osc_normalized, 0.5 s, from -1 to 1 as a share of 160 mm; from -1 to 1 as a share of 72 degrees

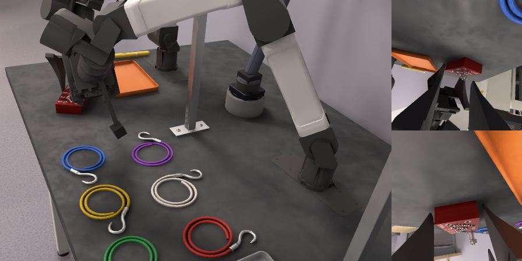R 355 -240 777, 35 47 -81, -82 58 -1, 75. L 383 -71 837, -16 -74 -65, 98 -16 -5, 45. Camera 655 660 1274, -51 -67 -55, -83 56 9

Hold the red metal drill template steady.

[0.017, 0.017, 0.010, 0.001, -0.006, 0.007, -0.47, 0.000, 0.000, 0.000, 0.000, 0.000, 0.000, -0.20]
